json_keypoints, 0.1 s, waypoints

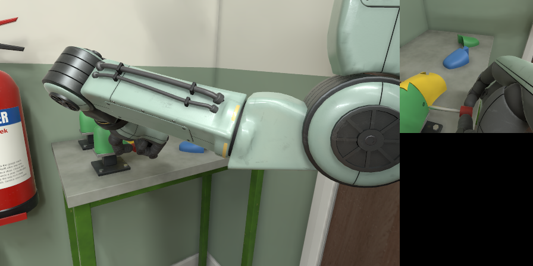R 493 77 68, 57 -1 -82, -2 -100 0, 4, tips 22 39 129, 25 70 130, 8 54 76, -13 52 68. Base. Camera -29 262 280, 78 -55 -29, -56 -82 4
{"arm": {"points": [424.7, 78.6, 167.3, 493.0, 89.0, 68.5, 492.4, 65.5, 68.4], "thumb": [22.2, 39.5, 128.5], "index": [24.9, 69.9, 130.3], "middle": [7.8, 54.4, 76.1], "ring": [-13.4, 51.8, 67.8]}, "base": [0.0, 0.0, 0.000]}

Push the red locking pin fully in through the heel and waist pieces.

{"arm": {"points": [431.2, 78.0, 167.1, 499.7, 86.8, 68.4, 499.3, 66.8, 68.3], "thumb": [23.5, 50.1, 124.0], "index": [26.4, 60.3, 125.7], "middle": [7.8, 53.8, 76.3], "ring": [-13.4, 51.2, 68.1]}, "base": [-0.4, 0.0, 0.000]}
